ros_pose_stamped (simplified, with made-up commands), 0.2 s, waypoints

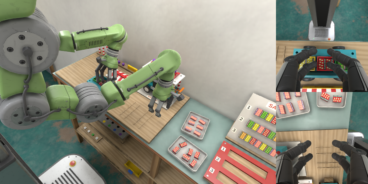R 462 -322 124, 0 0 -100, -100 -1 0, 50, tips 19 -33 147, 18 33 147, -18 33 147, -18 -33 147. L 414 8 111, -46 0 -89, -1 100 0, 23, tips 18 20 147, 18 -19 147, -18 -20 146, -18 20 146. Base. Camera -24 -585 732, 56 46 -69, 66 -75 4
right_pose: {position: {x: 0.4624, y: -0.3219, z: 0.1237}, orientation: {x: -0.709, y: 0.705, z: 0.000, w: 0.002}}
right_gripper: {position: 0.0500}
right_thumb: {thumb_x: 0.0188, thumb_y: -0.0333, thumb_z: 0.1470}
right_index: {index_x: 0.0184, index_y: 0.0326, index_z: 0.1466}
right_middle: {middle_x: -0.0184, middle_y: 0.0329, middle_z: 0.1470}
right_ring: {ring_x: -0.0184, ring_y: -0.0325, ring_z: 0.1468}
left_pose: {position: {x: 0.4139, y: 0.0081, z: 0.1111}, orientation: {x: 0.007, y: -0.971, z: -0.001, w: 0.238}}
left_gripper: {position: 0.0231}
left_thumb: {thumb_x: 0.0183, thumb_y: 0.0196, thumb_z: 0.1470}
left_index: {index_x: 0.0184, index_y: -0.0195, index_z: 0.1465}
left_middle: {middle_x: -0.0184, middle_y: -0.0200, middle_z: 0.1459}
left_ring: {ring_x: -0.0184, ring_y: 0.0198, ring_z: 0.1461}
base: {forward: 0.0000, left: 0.0000, turn_left: 0.000}

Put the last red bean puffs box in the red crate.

right_pose: {position: {x: 0.4628, y: -0.3220, z: 0.1235}, orientation: {x: -0.709, y: 0.705, z: 0.000, w: 0.002}}
right_gripper: {position: 0.0501}
right_index: {index_x: 0.0184, index_y: 0.0327, index_z: 0.1465}
right_middle: {middle_x: -0.0184, middle_y: 0.0330, middle_z: 0.1469}
right_ring: {ring_x: -0.0184, ring_y: -0.0326, ring_z: 0.1468}
left_pose: {position: {x: 0.4131, y: 0.0079, z: 0.1090}, orientation: {x: 0.006, y: -0.971, z: 0.001, w: 0.240}}
left_gripper: {position: 0.0238}
left_thumb: {thumb_x: 0.0183, thumb_y: 0.0194, thumb_z: 0.1470}
left_index: {index_x: 0.0184, index_y: -0.0199, index_z: 0.1465}
left_middle: {middle_x: -0.0184, middle_y: -0.0219, middle_z: 0.1463}
left_ring: {ring_x: -0.0184, ring_y: 0.0230, ring_z: 0.1474}
